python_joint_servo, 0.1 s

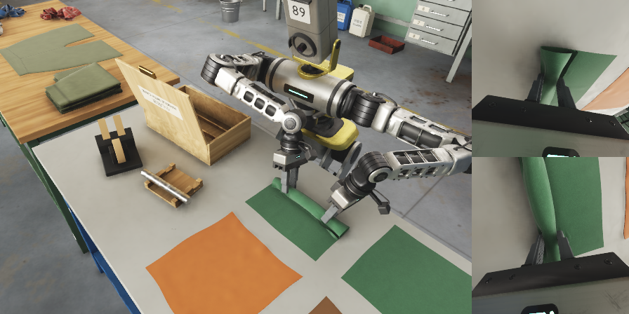R joints 112 -6 -101 97 -88 65 20, 357 155 23, 26 22 -94, 96 -11 24, 26. L joints 109 86 -102 122 -79 76 -63, 374 306 23, 20 -28 -94, 96 -11 24, 26. Torso joints 229. Base. Camera 1009 524 780, -56 -51 -66, -67 74 0
right.servo_j([1.955, -0.108, -1.770, 1.695, -1.536, 1.129, 0.347])
right.gripper.move(0.026)
left.servo_j([1.902, 1.503, -1.782, 2.134, -1.376, 1.323, -1.098])
left.gripper.move(0.026)
torso.move(0.229)
base.move(0.000, 0.000, 0.000)

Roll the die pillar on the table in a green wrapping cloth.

right.servo_j([1.925, -0.083, -1.741, 1.674, -1.463, 1.147, 0.288])
right.gripper.move(0.021)
left.servo_j([1.902, 1.453, -1.774, 2.094, -1.323, 1.390, -1.075])
left.gripper.move(0.021)
